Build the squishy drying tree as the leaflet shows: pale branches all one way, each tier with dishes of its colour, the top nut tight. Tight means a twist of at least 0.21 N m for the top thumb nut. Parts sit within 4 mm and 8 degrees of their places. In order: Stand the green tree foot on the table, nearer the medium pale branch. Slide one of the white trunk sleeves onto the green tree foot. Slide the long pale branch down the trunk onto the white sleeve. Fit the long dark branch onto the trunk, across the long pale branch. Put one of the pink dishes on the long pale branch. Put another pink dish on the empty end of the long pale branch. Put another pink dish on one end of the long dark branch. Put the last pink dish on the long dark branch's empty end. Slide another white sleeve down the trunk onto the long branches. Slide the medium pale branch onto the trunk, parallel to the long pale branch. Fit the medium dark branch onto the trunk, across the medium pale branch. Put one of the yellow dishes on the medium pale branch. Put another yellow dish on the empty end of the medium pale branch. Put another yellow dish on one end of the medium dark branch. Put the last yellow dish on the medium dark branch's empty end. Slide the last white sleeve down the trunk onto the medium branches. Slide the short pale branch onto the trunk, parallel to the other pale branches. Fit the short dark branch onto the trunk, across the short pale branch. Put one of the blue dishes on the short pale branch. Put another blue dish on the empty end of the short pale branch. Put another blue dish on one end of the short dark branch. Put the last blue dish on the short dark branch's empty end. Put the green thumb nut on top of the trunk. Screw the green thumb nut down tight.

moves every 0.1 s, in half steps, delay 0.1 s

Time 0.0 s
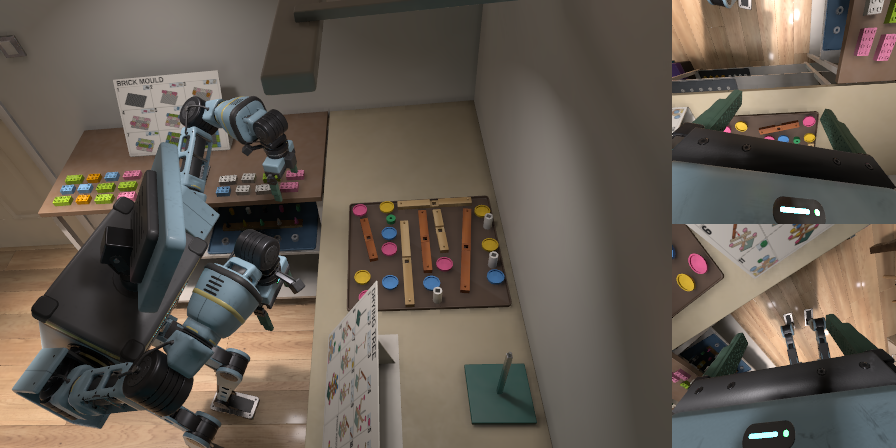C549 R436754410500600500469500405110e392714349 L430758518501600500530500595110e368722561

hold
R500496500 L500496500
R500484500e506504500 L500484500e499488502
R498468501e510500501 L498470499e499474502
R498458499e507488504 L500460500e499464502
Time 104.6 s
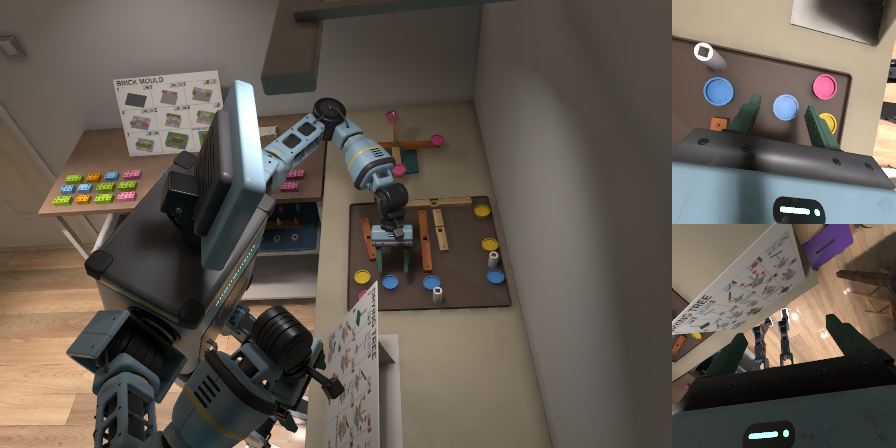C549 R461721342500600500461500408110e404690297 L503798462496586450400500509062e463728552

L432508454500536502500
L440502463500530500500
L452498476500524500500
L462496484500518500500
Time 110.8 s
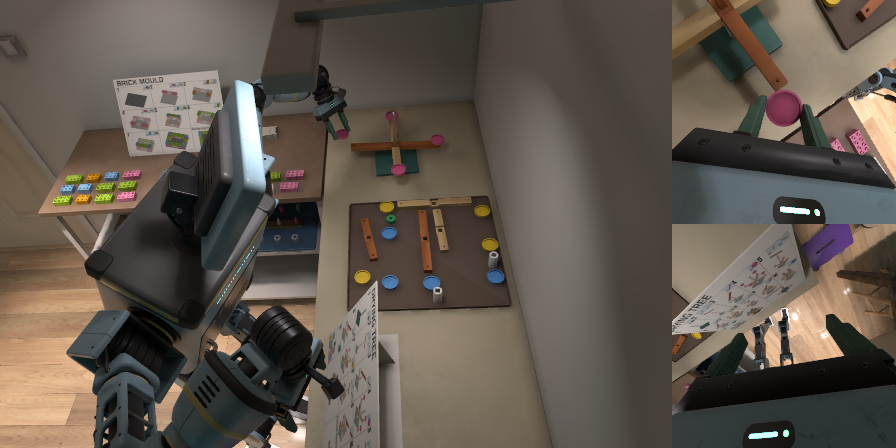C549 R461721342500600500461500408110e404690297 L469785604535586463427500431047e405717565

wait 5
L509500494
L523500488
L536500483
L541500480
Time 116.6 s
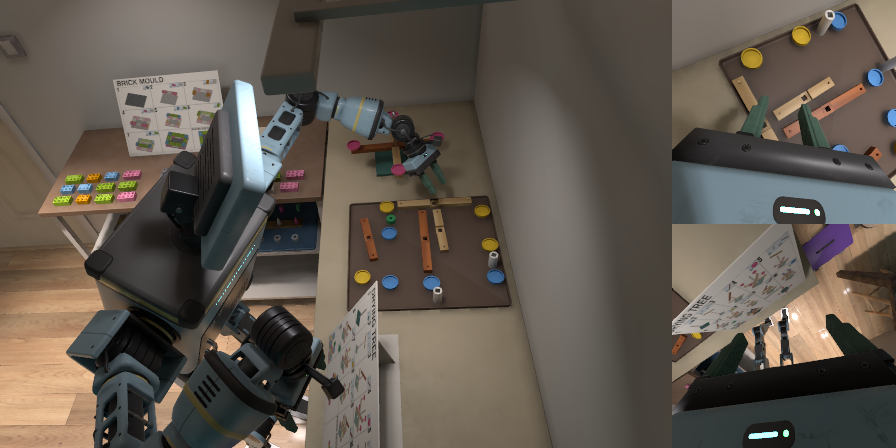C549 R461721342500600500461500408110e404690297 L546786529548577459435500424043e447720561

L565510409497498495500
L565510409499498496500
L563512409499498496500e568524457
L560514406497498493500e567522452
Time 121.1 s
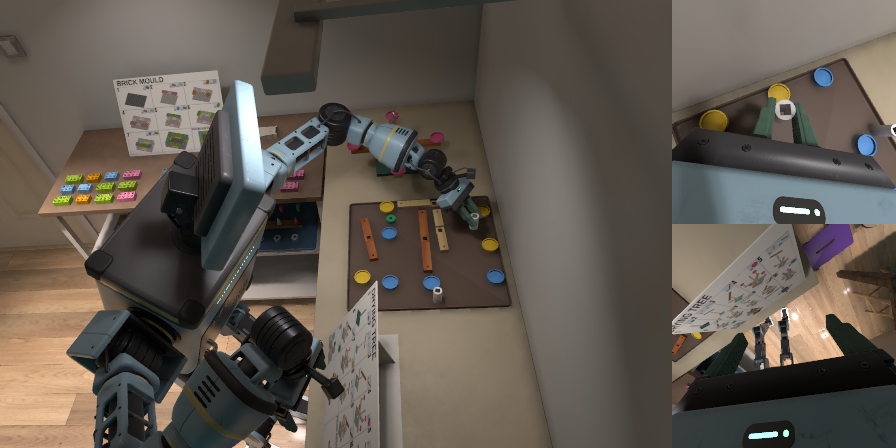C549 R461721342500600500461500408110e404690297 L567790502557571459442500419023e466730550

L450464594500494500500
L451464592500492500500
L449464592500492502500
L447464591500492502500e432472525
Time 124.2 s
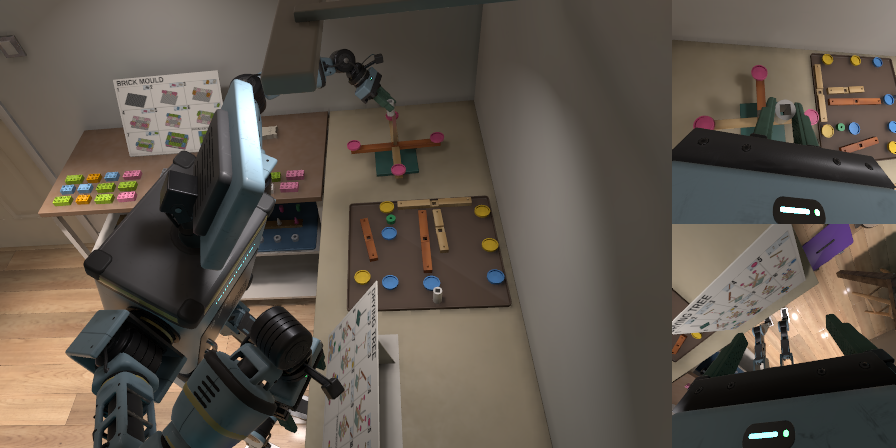C549 R461721342500600500461500408110e404690297 L514750593569571483477500403023e409710565

L509518524502498500500
L504518511
L501516504
L500518500
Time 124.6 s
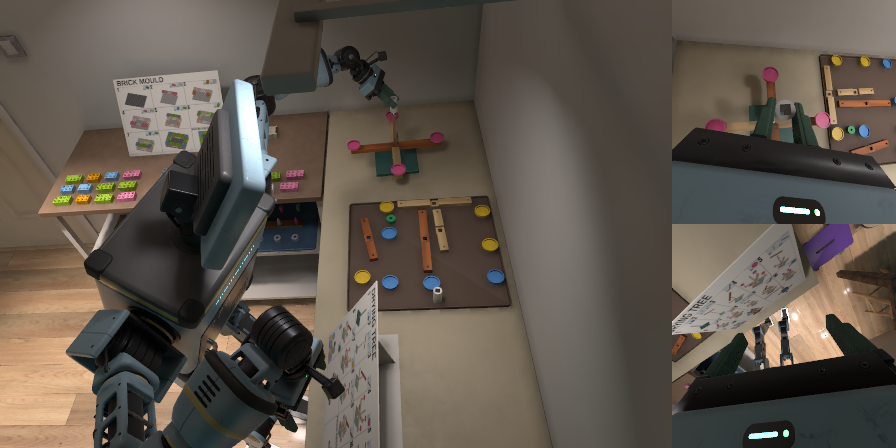C549 R461721342500600500461500408110e404690297 L516753599569571484477500403023e414713565

L500518500
L500516500
L500516500
hold
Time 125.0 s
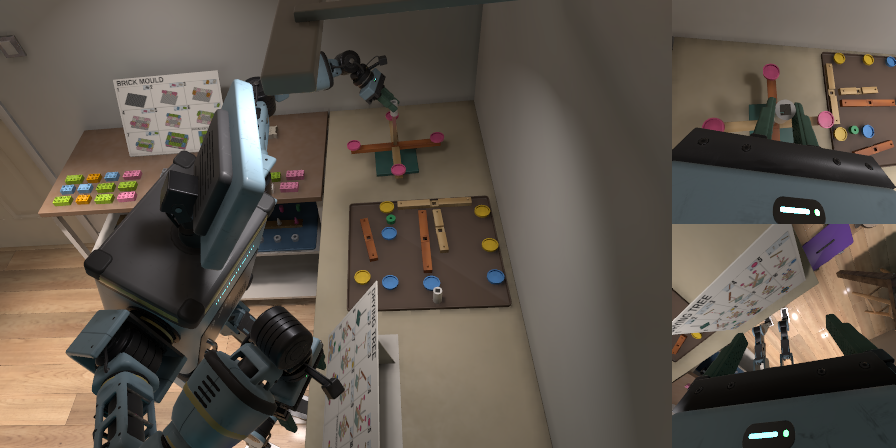C549 R461721342500600500461500408110e404690297 L516756599569571484477500403023e414714565

hold
hold
hold
L500514500e502514502
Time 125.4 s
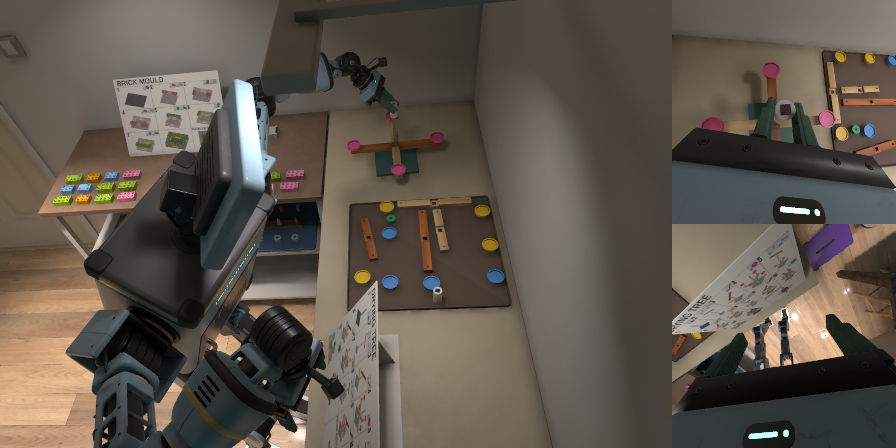C549 R461721342500600500461500408110e404690297 L516758599569571484477500403023e414714565

L500532500
L500558500
L500576498
L500586498
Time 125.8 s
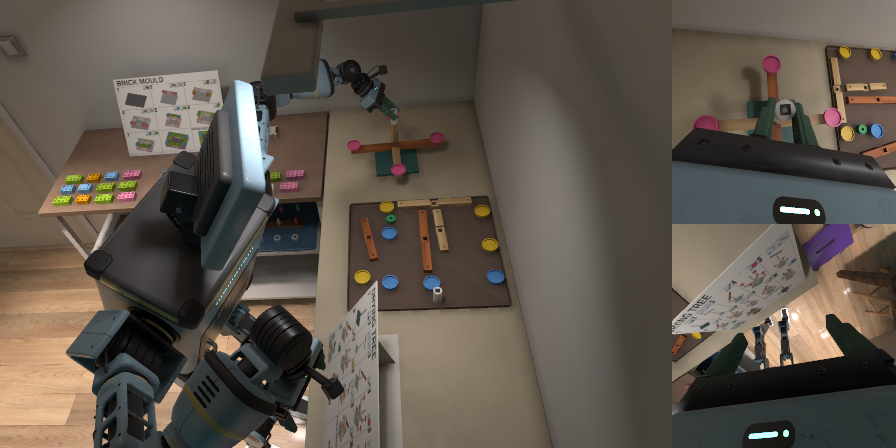C549 R461721342500600500461500408110e404690297 L516767599569571484478500403023e414718566

L498584498
L498572498500502500500
L500556498
L498540498
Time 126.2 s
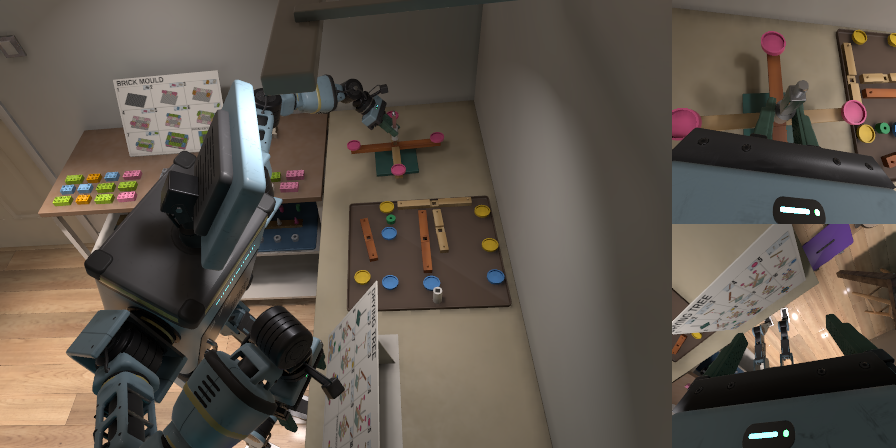C549 R461721342500600500461500408110e404690297 L516783599569571484477500403023e416724566

L498526498
L500516498
L500510498
hold
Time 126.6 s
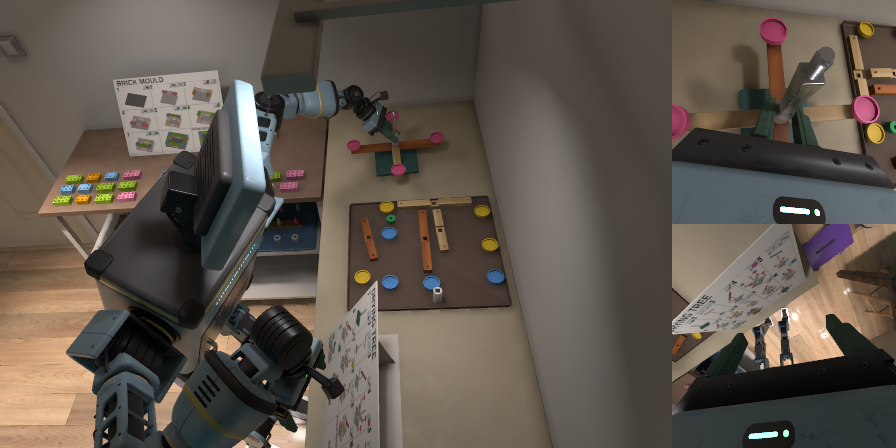C549 R461721342500600500461500408110e404690297 L516789600569571484477500403023e418727566

hold
hold
L500500500500500500500
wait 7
L500500500500500500520
L500502500
L498504498
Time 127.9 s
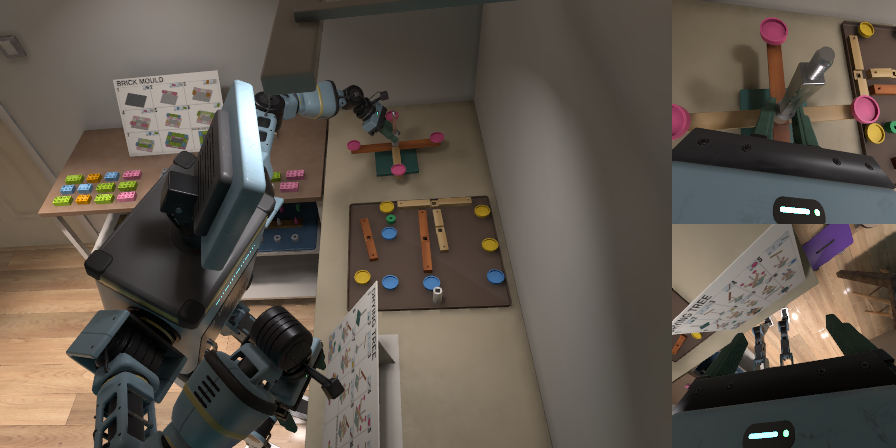C549 R461721342500600500461500408110e404690297 L516789599569571484477500403027e418727566

hold
hold
hold
L491490502
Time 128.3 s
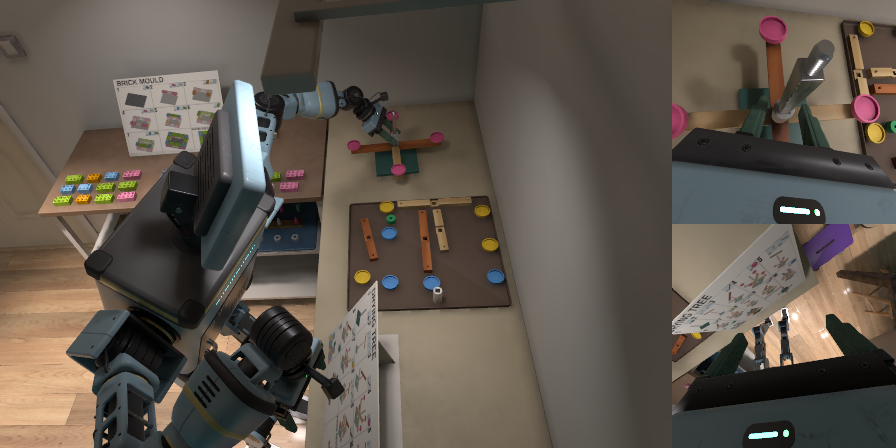C549 R461721342500600500461500408110e404690297 L516789599569571484477500403043e418727566

L478476506
L461456510
L454438513500500502500
L476422507502502502500
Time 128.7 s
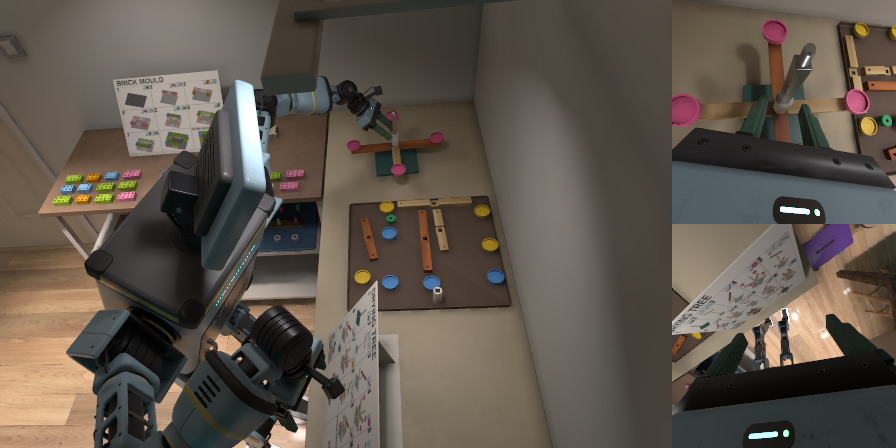C549 R461721342500600500461500408110e404690297 L510782601569571485477501403043e413724566

L510414500504504503500
L549422488505504505500
L578438477507502506492
L593458466507500506500e564480497
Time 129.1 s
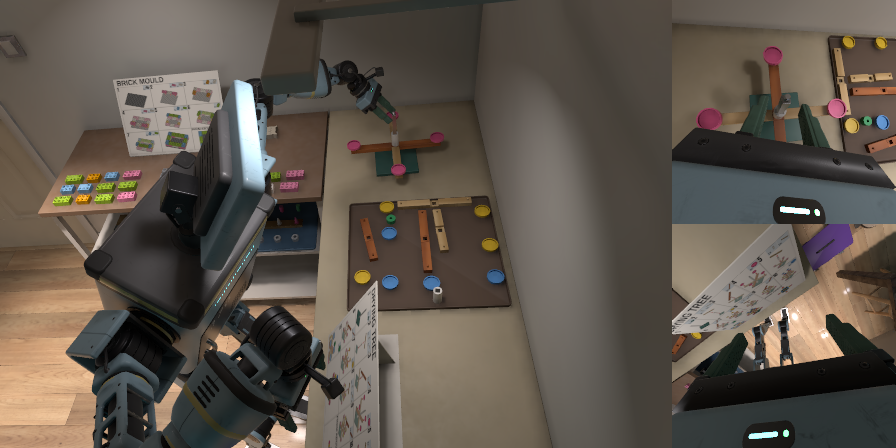C549 R461721342500600500461500408110e404690297 L515765600566573485475503403041e413715565

L594474458509498506500e566490495
L589494445509496504500
L579516432509492504500
L560534424509490504500
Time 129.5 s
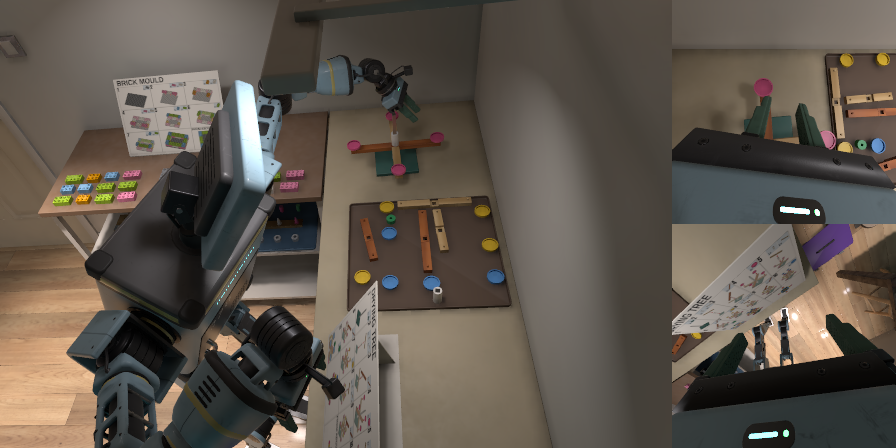C549 R461721342500600500461500408110e404690297 L534761589563577491477508403035e427712565

L541550419509488504500
L519560416509488504500
L503566415509488504500
L490566416507486504500e515490495
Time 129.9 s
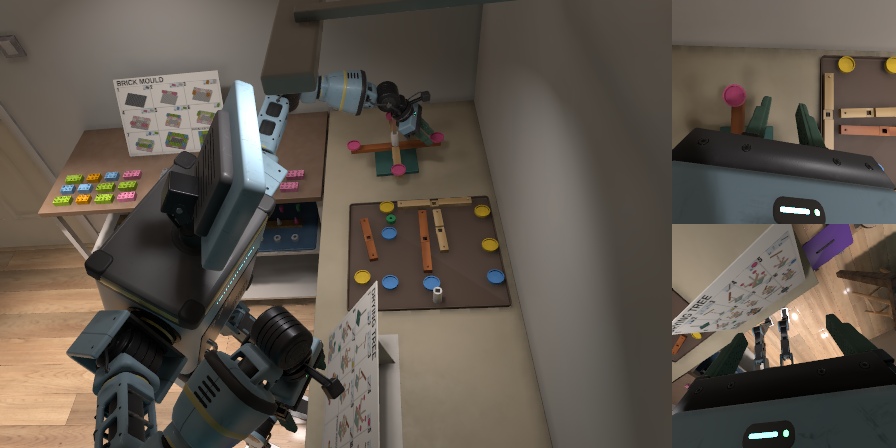C549 R461721342500600500461500408110e404690297 L542772571561579502485514402035e435708563

L482568417505486503500
L475566421505488503500
L472564425505490505500
L475554434504490503500
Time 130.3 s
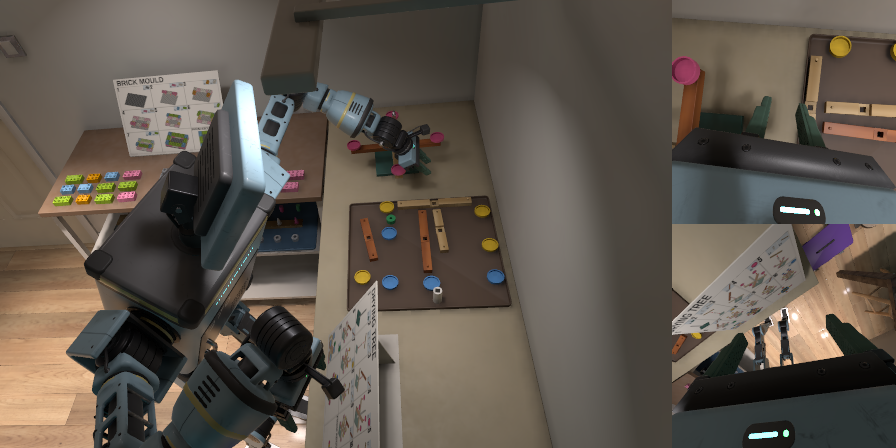C549 R461721342500600500461500408110e404690297 L538787553558581511493518402035e439707562

L476546446504492503500
L482534460504494503500
L488524471
L491514484
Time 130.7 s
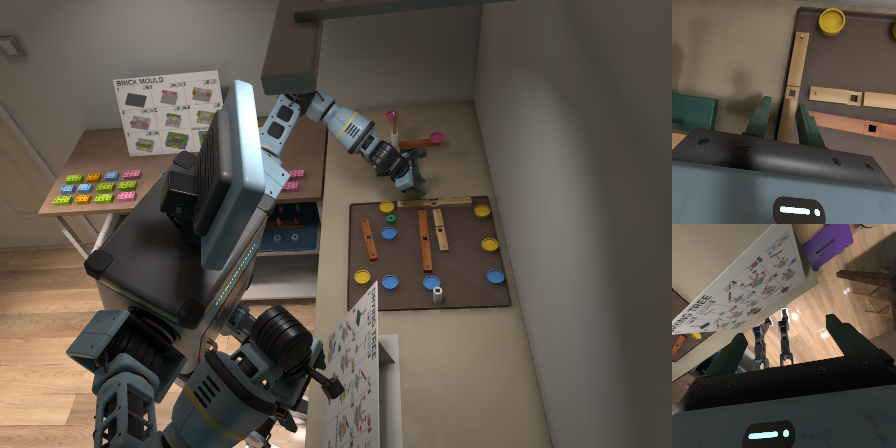C549 R461721342500600500461500408110e404690297 L533796542555582516498520402035e443712561

L495506493500498500500
L498502498
hold
hold
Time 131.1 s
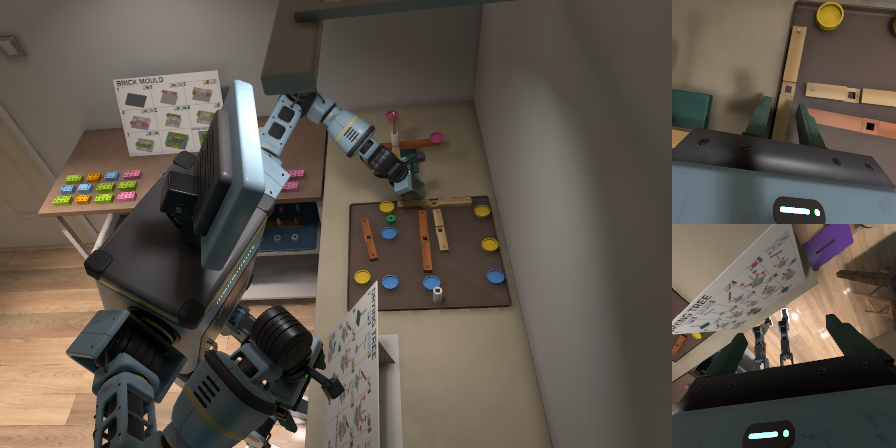C549 R461721342500600500461500408110e404690297 L533798540555582516499521402035e443713561

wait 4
L500514502
L502530502
L502542502
L502544502
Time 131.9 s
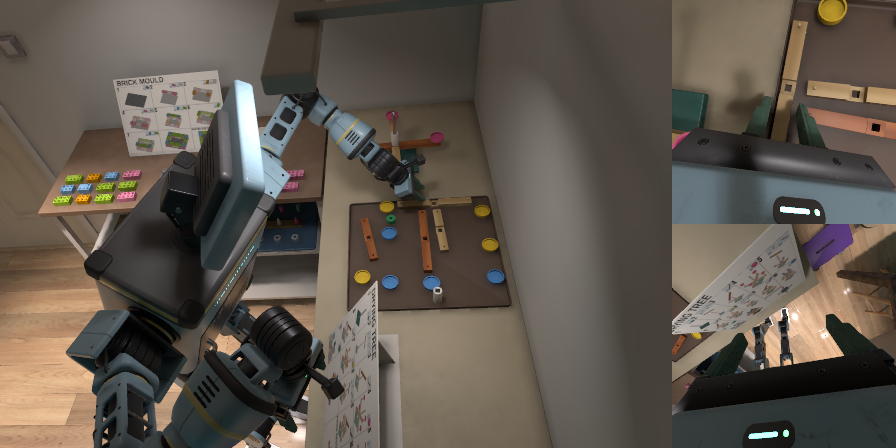C549 R461721342500600500461500408110e404690297 L533802541555582516499521402035e445714561

L500534500
L500520502
hold
hold
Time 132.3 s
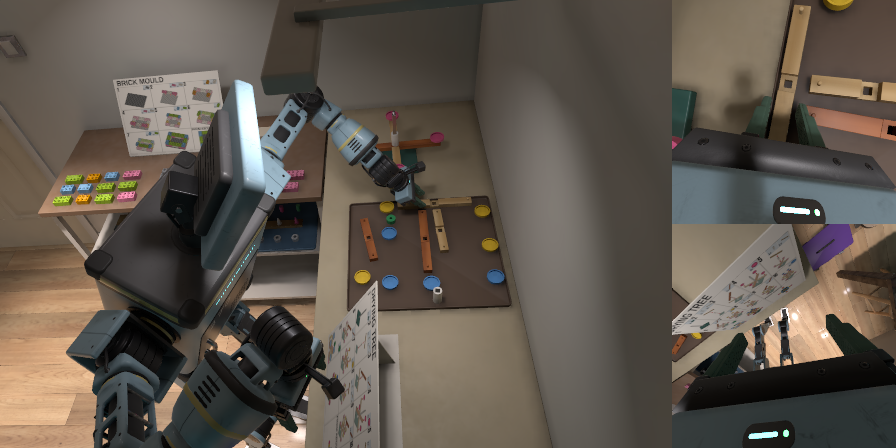C549 R461721342500600500461500408110e404690297 L533808541555582516499521402035e447718560

hold
L500502500
L500506500
L500508500
L500510500
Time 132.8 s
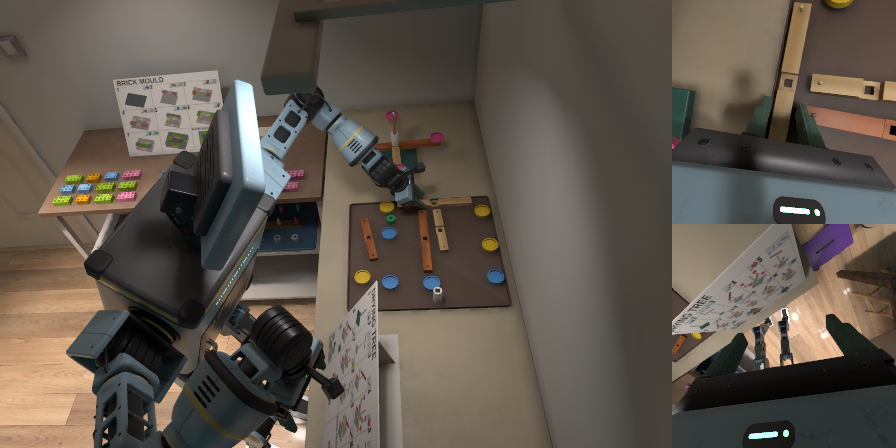C549 R461721342500600500461500408110e404690297 L533809541555582517499521402035e448718560

L500512500
L500512500
L500510498
L500510498
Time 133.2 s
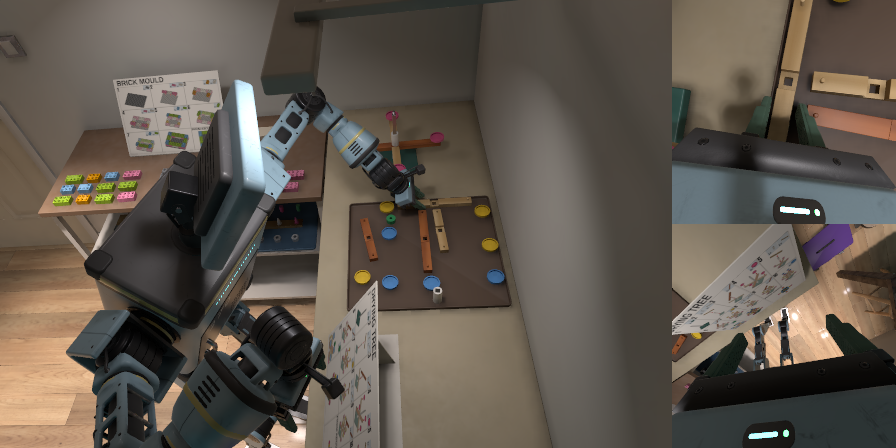C549 R461721342500600500461500408110e404690297 L533812541555582517499521402035e448719560

L500512500
L500510500
L500508500
L500500500
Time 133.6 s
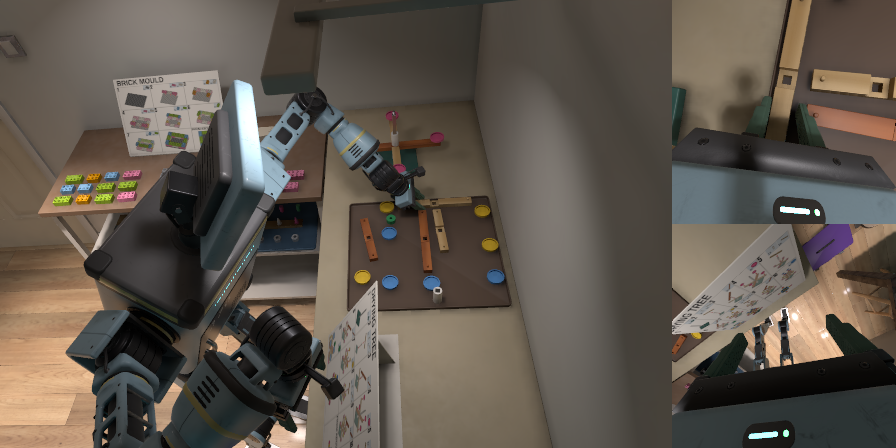C549 R461721342500600500461500408110e404690297 L533813541555582517499521402036e449720560

hold
hold
hold
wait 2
L500500502500500500482
